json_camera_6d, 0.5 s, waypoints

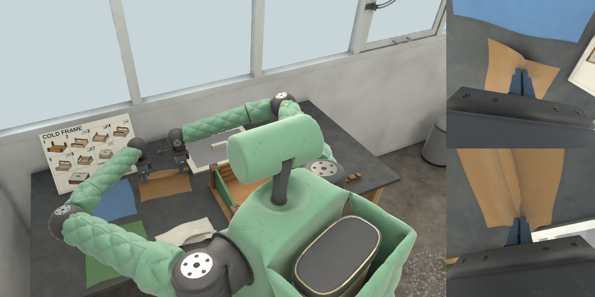R -207 111 1734, 2 77 64, -36 -59 73, 2. L -376 155 1688, 2 77 63, -35 -59 73, 2. Base. Camera 1235, -3 -77 -63
{"right": {"position": [-0.207, 0.111, 1.734], "rotation": [-0.934, 0.242, -0.262, -0.356, -0.588, 0.726], "gripper": 0.002}, "left": {"position": [-0.376, 0.155, 1.688], "rotation": [-0.936, 0.239, -0.258, -0.351, -0.586, 0.730], "gripper": 0.002}, "base": [0.000, 0.000, 0.000]}

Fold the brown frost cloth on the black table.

{"right": {"position": [-0.217, 0.052, 1.717], "rotation": [-0.935, 0.244, -0.259, -0.355, -0.587, 0.727], "gripper": 0.000}, "left": {"position": [-0.386, 0.095, 1.672], "rotation": [-0.937, 0.238, -0.258, -0.350, -0.586, 0.731], "gripper": 0.000}, "base": [0.000, 0.000, 0.000]}
